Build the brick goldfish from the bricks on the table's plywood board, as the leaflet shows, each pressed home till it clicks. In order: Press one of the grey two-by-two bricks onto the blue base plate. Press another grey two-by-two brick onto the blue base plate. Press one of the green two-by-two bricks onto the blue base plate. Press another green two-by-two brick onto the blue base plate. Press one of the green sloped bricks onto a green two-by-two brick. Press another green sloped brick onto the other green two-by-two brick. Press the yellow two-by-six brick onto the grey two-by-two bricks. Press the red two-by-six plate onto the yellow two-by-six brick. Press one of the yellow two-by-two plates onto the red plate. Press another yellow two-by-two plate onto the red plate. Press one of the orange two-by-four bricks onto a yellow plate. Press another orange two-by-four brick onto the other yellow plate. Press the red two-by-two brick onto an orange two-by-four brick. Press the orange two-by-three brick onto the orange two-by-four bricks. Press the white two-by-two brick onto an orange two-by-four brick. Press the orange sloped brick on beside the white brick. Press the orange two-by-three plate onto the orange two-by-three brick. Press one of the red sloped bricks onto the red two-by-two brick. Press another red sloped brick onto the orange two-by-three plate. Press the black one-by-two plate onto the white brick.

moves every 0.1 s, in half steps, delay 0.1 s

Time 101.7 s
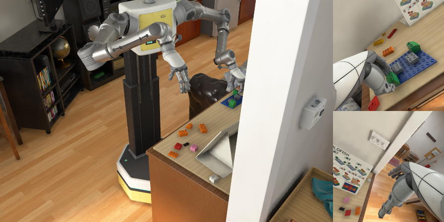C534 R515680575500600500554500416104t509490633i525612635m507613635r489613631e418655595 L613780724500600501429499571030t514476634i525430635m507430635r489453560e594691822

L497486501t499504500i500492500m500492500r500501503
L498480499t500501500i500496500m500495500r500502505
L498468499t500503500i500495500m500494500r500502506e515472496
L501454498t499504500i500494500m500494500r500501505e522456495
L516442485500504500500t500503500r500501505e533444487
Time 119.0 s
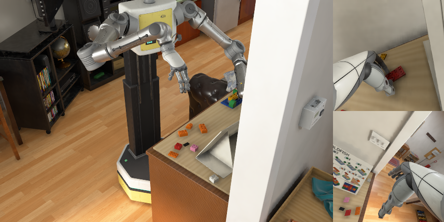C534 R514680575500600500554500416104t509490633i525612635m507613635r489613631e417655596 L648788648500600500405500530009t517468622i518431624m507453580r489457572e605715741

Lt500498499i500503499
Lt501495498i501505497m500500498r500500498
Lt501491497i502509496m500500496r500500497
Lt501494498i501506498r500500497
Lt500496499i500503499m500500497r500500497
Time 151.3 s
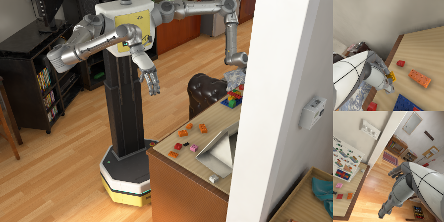C534 R482680571500600500554500416104t509490633i525612635m507613635r489613631e385655591 L637768711500600500401500487005t517464622i518434624m507452572r489455564e591657771

L453488491498532499500
L442486488498540499500t500496499i501504498
L432484486500550500500t500496499i501505498m500500499r500500499
L422482483499558502500t500495498m500500498r500499498
L417482483497560501500t500494497i501506497m500499497
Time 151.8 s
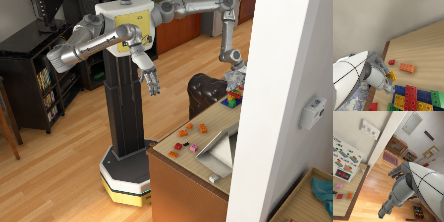C534 R482680571500600500554500416104t509490633i525612635m507613635r489613631e385655591 L624765708501600500402501520005t517465623i518434624m507452571r489455564e589653778

L415484484497560501500t500493497i501507497r500499498e492482523
L422498483497554501500t500493498
L433516487499544502500t500493498m500500499
L456536490498528504500t500493498
L482546496t500493498
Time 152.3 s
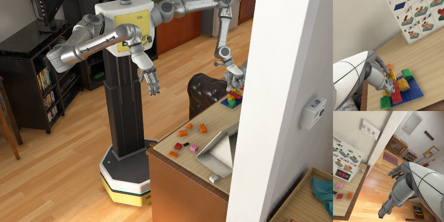C534 R482680571500600500554500416104t509490633i525612635m507613635r489613631e385655591 L603764704501600499424502565006t517465622i518434624m507451568r489454561e588651783

L496540500t500494498i501506497
L497524501t500496498i501503498
L496510500t500497499i501503499m500501502r500501501
L497504501t500497499m500501503r500501502
Lt499497499i500503499
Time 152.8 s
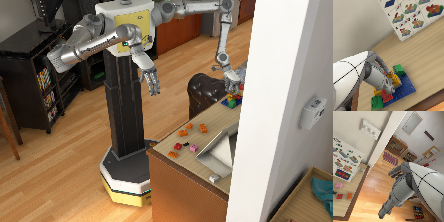C534 R482680571500600500554500416104t509490633i525612635m507613635r489613631e385655591 L601773703499600498427501569006t517465622i519434623m507452568r489454561e588658781

Lt500497499m500500502r500500502
L497498501
hold
hold
L497504501502498496500
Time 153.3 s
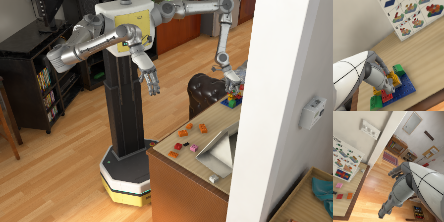C534 R482680571500600500554500416104t509490633i525612635m507613635r489613631e385655591 L601773703499600498427501569005t517465622i518434624m507452572r489454564e588658781

L497508501
L496510500
L497508501501500498500
hold
L500500504
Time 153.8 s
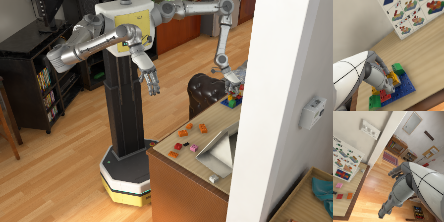C534 R482680571500600500554500416104t509490633i525612635m507613635r489613631e385655591 L601776703501600499427502568005t517465622i518434624m507452572r489454564e589661780

hold
L499500502
hold
L497502501
L497504501
L497508501t500497499
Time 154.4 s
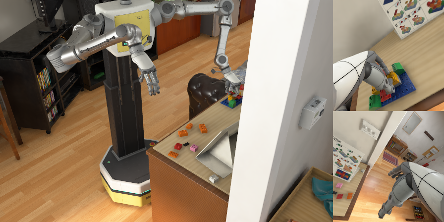C534 R482680571500600500554500416104t509490633i525612635m507613635r489613631e385655591 L601776703501600499427502568005t517465622i518434623m507452572r489454564e589661780

L497510501t500496499i501504499
L499514502t500495499m500500499r500500499e504506486
L498516504t500494499i501505498m500500498r500500498e503510488
L496518503t500493498i501506498m500499497r500499497
L497518501502500501500t500492498
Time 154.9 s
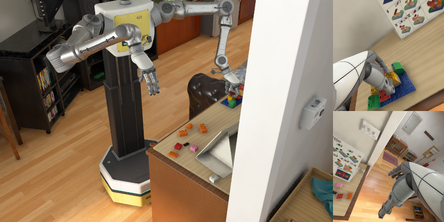C534 R482680571500600500554500416104t509490633i525612635m507613635r489613631e385656591 L601777703502600498427502568006t517465622i519434623m507452571r489454563e589662779

Lt501492499
Lt501492499m500500499
L496516503t501492499
hold
L497508501
L497500501t501494499i501505499
L497498501t500498499i500502499
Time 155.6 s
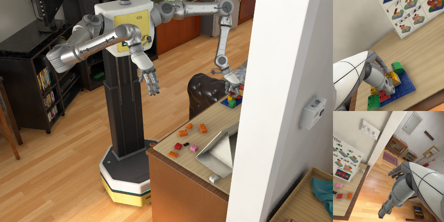C534 R482680571500600500554500416104t509490633i525612635m507613635r489613631e385656591 L601777703502600499427502568007t517466621i519434622m507451568r489453561e589662779

L497496501t500500499i500501499
L497494501i500500499
L497490501t500501500i500499500
L497486501
L497482501t499503500i499496500m500500501r500500501
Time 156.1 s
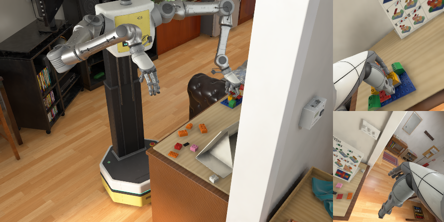C534 R482680571500600500554500416104t509490633i525612635m507613635r489613631e385656591 L602777703501600499427501568007t517466621i519434622m507451568r489453561e589661779

L497470501t499506501i499493501m500501506r500502505
L497458505i499493501m500502508r500501506
L497446521t499504501m499501508r500501506
L496438538m499500506r500501505
L496434560r500502504
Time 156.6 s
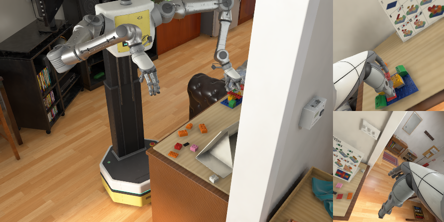C534 R482680571500600500554500416104t509490633i525612635m507613635r489613631e385656591 L602768705502600499427502568016t516472622i517426623m507453576r489455567e587654783

L499432579m500500502
L501424582500502500500
L504412577m500500501r500500501
L510400560499502502500
L515392538
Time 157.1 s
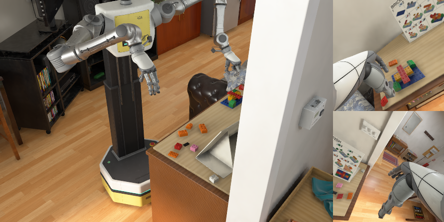C534 R482680571500600500554500416104t509490633i525612635m507613635r489613631e385656591 L602750722502600499427502569017t516473622i517425623m507453580r489457571e576632800

L524394511501504503500
L531402490
L532422478500502500500e483468499
L528444473
L518464480
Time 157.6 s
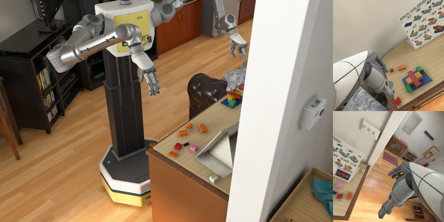C534 R482680571500600500554500416104t509490633i525612635m507613635r489613631e385656591 L609721726501600499429501570018t516473622i517425623m506453580r489457571e563616807

L510480489
L503490495
L498496499
hold
hold
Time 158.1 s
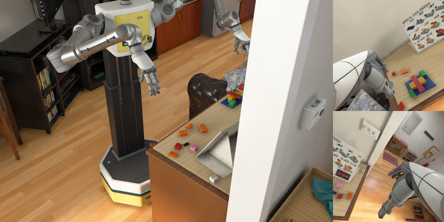C534 R482680571500600500554500416104t509490633i525612635m507613635r489613631e385656591 L613716722501600499429501570018t516473622i517425623m506453580r489457571e563614805

Li500499501
Lt499503503i500497503m500500504
Lt497513510i499484511m499495524
L496498503500502500500t495526512i502471512m499470547
Lt495529507i505471507m498443547
Lt496523500m500448527
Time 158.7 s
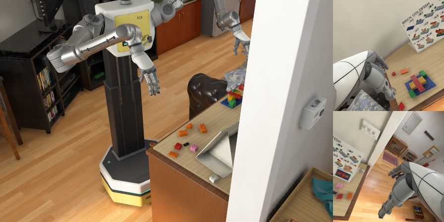C534 R482680571500600500554500416104t509490633i525612635m507613635r489613631e385656591 L613716723501600499429501571059t511493635i518399636m505437620r489457571e563614805

Li506493498m502464506
Lm502484500
hold
L497496501t501496501i501497499m500503500
L499492497t501493501i501501499m500508500
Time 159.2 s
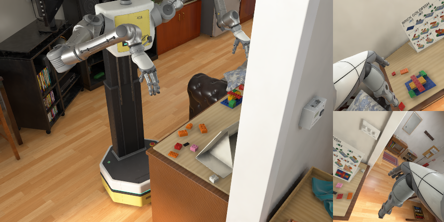C534 R482680571500600500554500416104t509490633i525612635m507613635r489613631e385656591 L613716723501600499429501571104t509510633i525392636m507387635r489457571e563614805

L503486495t502490501i501504499m500511500
L509476486500502500500t502490500i501506499m500511500
L516470474500504500500t502490500m500511500
L528480460501510498500t502491500i500505499m500511500
L536498446501514498500t502491500i500507500m500510500
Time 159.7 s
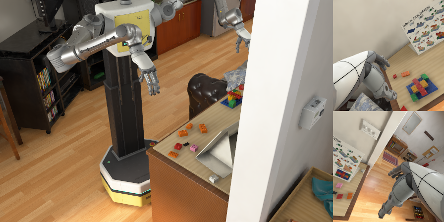C534 R482680571500600500554500416104t509490633i525612635m507613635r489613631e385656591 L616711718501600499431501573076t511494634i526400636m507405635r489457571e564612803

L542534438500516500500t502490500i500510500m500510500
L544566439500518500500t501491500i500511500m500505500
L541588444500516500500t500497500i500511500m500505500
L534600450501512498500t500498500i500504500
L527606457499510497500t500502500m500501500
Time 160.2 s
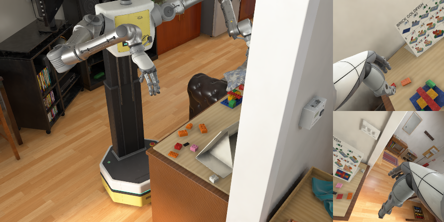C534 R482680571500600500554500416104t509490633i525612635m507613635r489613631e385656591 L628727702499600500443499582051t513483634i526415636m506417636r489457571e578634797

L522610462499508497500t500496499i500502499m500502499r500500499
L518614466499506497500t500499500i500502500m501500500r500499500
L514616471t500498500m500501500r500499500
L510608478t500495500i499503500m500502500r500500499
L507592485t500499500i500501500m500499500r500501500
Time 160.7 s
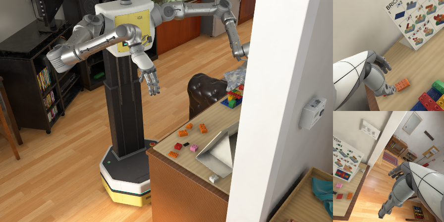C534 R482680571500600500554500416104t509490633i525612635m507613635r489613631e385655591 L634758693499600500448499585047t513481634i526417636m507418635r489456571e586665787

L501572494t500501500m500499500
L496552498r500500501
L496532500
L496518498
L498510499
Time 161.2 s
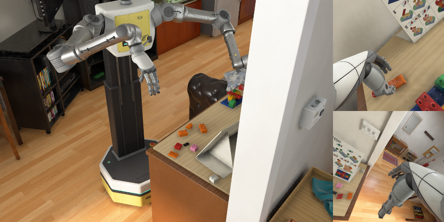C534 R482680571500600500554500416104t509490633i525612635m507613635r489613631e385655591 L635774691499600500448500585047t513481634i526418635m507418635r489457571e585680782

hold
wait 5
L496496503
hold
hold
hold
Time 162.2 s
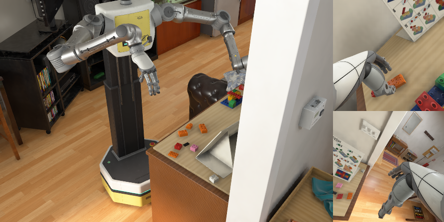C534 R482680571500600500554500416104t509490633i525612635m507613635r489613631e385655591 L635775691500600500448500585047t513481634i526418635m507418635r489457572e585682782

L496510500500502500500
L495522502
L496530503
L496534503t500498500i500502500m500502500
L496530500501500498500t501495500i500505500m500505500
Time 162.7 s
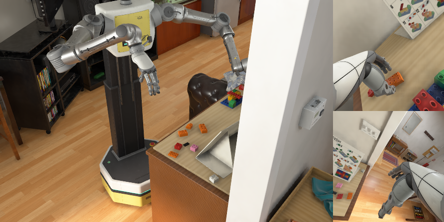C534 R482680571500600500554500416104t509490633i525612635m507613635r489613631e385655591 L635780691500600500449500586047t513481634i526418635m507418635r489457572e585685780

L496522500i500505500
L496514503t501496500i500505500m500505500
L497506501500500500500t501496500i500505500m500505500
Li500505500m500505500
L497498501t501496500i500505500m500505500
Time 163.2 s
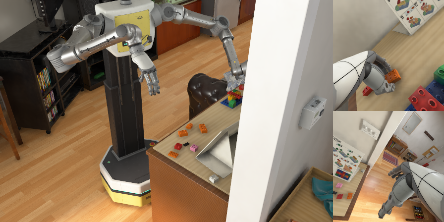C534 R482680571500600500554500416104t509490633i525612635m507613635r489613631e385655591 L635785691500600500449500586032t514474634i526426635m507426635r489457572e584689779

Lt501496500i500505500m500505500
Lt500495499i499503499m500502499
Lt501482495i498508497m500508496r500500497
L496492500t503469489i498514495m499513494
L496482500t503466487i498517494m499515493r500500497
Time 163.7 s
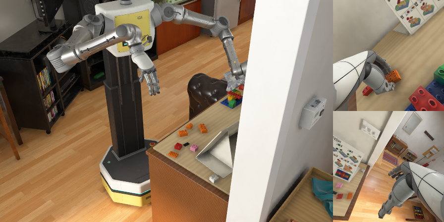C534 R482680571500600500554500416104t509490633i525612635m507613635r489613631e385655591 L635785692500600500449500586027t515472634i525429635m507429635r489456570e584689779

L496466503t503467487i498518494m499516493r500500497
L493454506t503467488r500500497
L484442515500496500500t503467488r500500497
L470434526500490500500t503467488r500499497
L453434544500486500500t503467487r500499497e488452558
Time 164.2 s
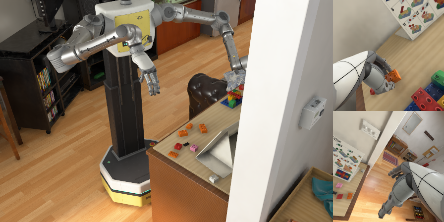C534 R482680571500600500554500416104t509490633i525612635m507613635r489613631e385655591 L633774694500600500447500584025t515471634i526429635m506429635r489456565e584683783

L437438559499482502500t503467487r500499497e481446569
L426442569499478502500t503467487e475442572
L423450570499478502500t503467488r500499498e471446566
L438480557499482502500t503467488e475470548
L457514540501488503500t503467488r500499499
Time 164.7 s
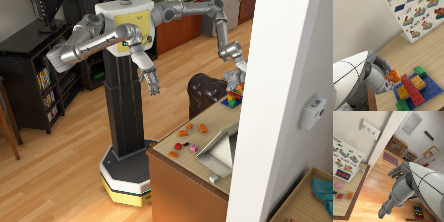C534 R482679571500600500554500416104t509490633i525612635m507613635r489613631e385655591 L616759710500600499432501573025t515471634i526429635m506429635r489455561e578668803

L477538520501494503500t503467488
L492542507t502467488
L496534503t502467488
L495518502t502467488m500516494
L496508503t502467487
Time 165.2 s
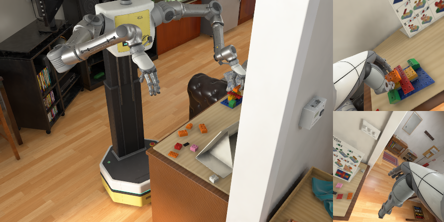C534 R482680571500600500554500416104t509490633i525612635m507613635r489613631e385656591 L612768713499600500429500571025t515471634i526429635m507429635r489454560e574674807

L496502503t502467487
Lt502467487
Lt502467487
Lt502467487
Lt502467487
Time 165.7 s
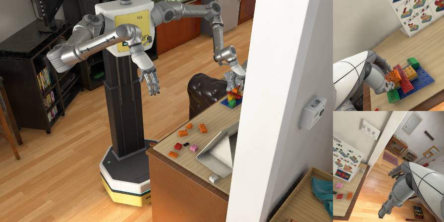C534 R482680571500600500554500416104t509490633i525612635m507613635r489613631e385655591 L612769714499600500429500571025t515471634i526429635m508429635r489454560e574676807

Lt502467487
Lt502467487
L496498500t502467487
L497504501501498498500t502467487
L498508499502496496500t502467487
L498506499t502467487
L498506499t502467487m498517493
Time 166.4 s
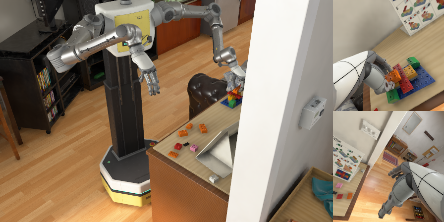C534 R482680571500600500554500416104t509490633i525612635m507613635r489613631e385655591 L612771713501600500428500569025t515471634i526429635m508429635r489454560e574678807

L497506501t502467487
L497504501t502467487
L497504501t502467487
L497508501t502467487
L497512501t502467487
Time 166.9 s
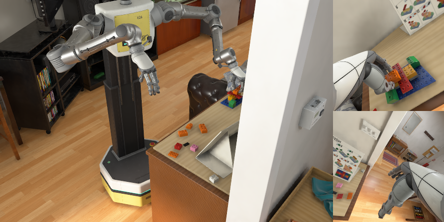C534 R482680571500600500554500416104t509490633i525612635m507613635r489613631e385655591 L612772713501600500428500569025t515471634i526429635m507429635r489454560e573680807

L496516503t502467487m499516493
L496520503t502467488i498517495
L497520501t502467488
L496520503t504466488
Lt504466487
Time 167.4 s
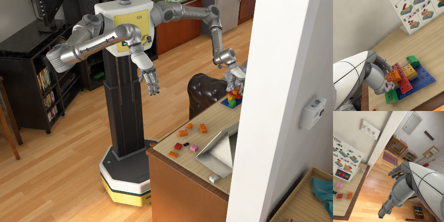C534 R481680571500600500554500416104t509490633i525612635m507613635r489613631e385656591 L612773713501600500428501569025t515471634i526430635m507430634r489454560e573681806

Lt504466487
Lt504466487
L496516503t502474492i498512496m500512496
L496508503t501491498i499504499m500504499
L496498503t500501500i500499500m500499500
L497496501
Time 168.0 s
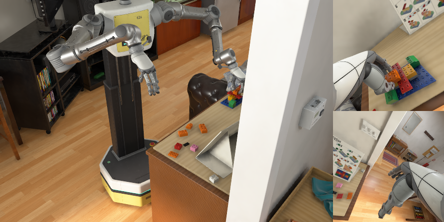C534 R482680571500600500554500416104t509490633i525612635m507613635r489613631e385656591 L612773713501600500428501569026t515472634i526430635m507430634r489454560e573681806

hold
L495494502t500499500i500499500m500499500
L495490502t500501500i500497500m500497500
L497486501t499505499i500493500m500493500r500501503
L497480501t500503500i500496500m500496501r500502505
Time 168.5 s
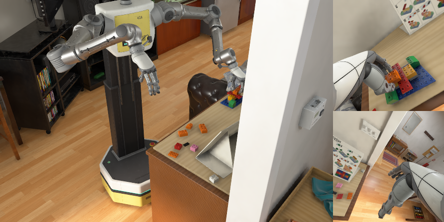C534 R482680571500600500554500416104t509490633i525612635m507613635r489613631e385655591 L612772713501600500428500569031t514474634i526427635m507427634r489454560e573680807

L498464499500504500500t499503500i500495500m500495501r500501506
L495450496500510500500t499504500i500495500m500495500r500501506
L488440483500520500500m500496500r500501505
L476440467500530500500t500502500
L464450444500542500500i499499500r500500502
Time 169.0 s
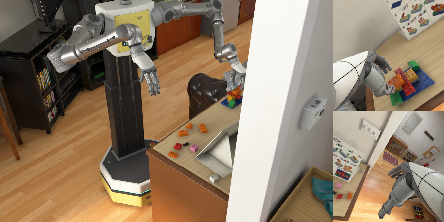C534 R482680571500600500554500416104t509490633i525612635m507613635r489613631e385655591 L611762711501600500434500575046t514481633i526419635m507418635r489456569e576669806

L451464426500550500500
L440476419500554500500
L433486420499556502500
L427492424499558502500
L424496427499558502500
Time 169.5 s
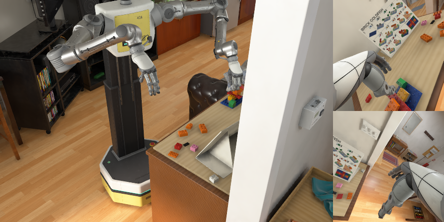C534 R482680571500600500554500416104t509490633i525612635m507613635r489613631e385655591 L598754692501600500474500597047t513481634i525418635m507418635r489456571e582663795

L420498430499558502500
L419502432500558500500
L419506432500558500500
L419508432499558502500
L422510431501558503500
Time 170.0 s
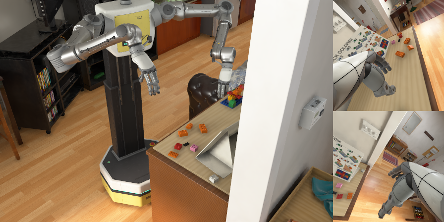C534 R482680571500600500554500416104t509490633i525612635m507613635r489613631e385655591 L578755673501600500528500596047t513481634i525418635m507418635r489456571e589666776

L427512430502558501500
L430514428500558500500
L434518425500558500500
L442520420500558500500
L453524416500558500500
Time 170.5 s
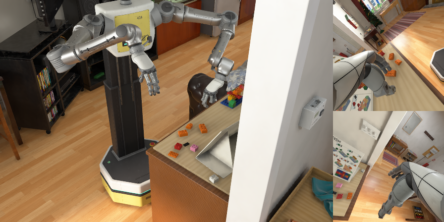C534 R482680571500600500554500416104t509490633i525612635m507613635r489613631e385655591 L559760654500600500574500567047t513481634i525418635m507418635r489456571e592674748

L465530424500554500500e466544369
L473536435501548498500
L484540459501536498500
L492540483500522500500
L499530497498510499500
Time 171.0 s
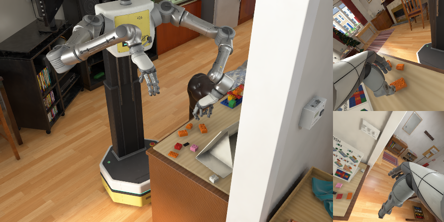C534 R482680570500600500554500416104t509490633i525612635m507613635r489613631e385655591 L550769635500600501597500526047t513481634i525418635m507418635r489456571e583686719

L501522503
L498512504
L499504502
L500500500
hold
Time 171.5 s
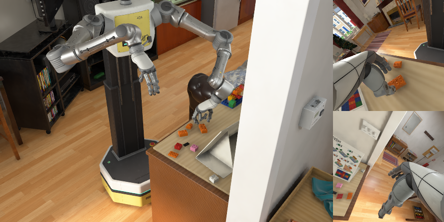C534 R482680571500600500554500416104t509490633i525612635m507613635r489613631e385655591 L550775634500600500598500522047t513481634i525418635m507418635r489456571e581690716

hold
hold
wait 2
L500500504
hold
L501498503
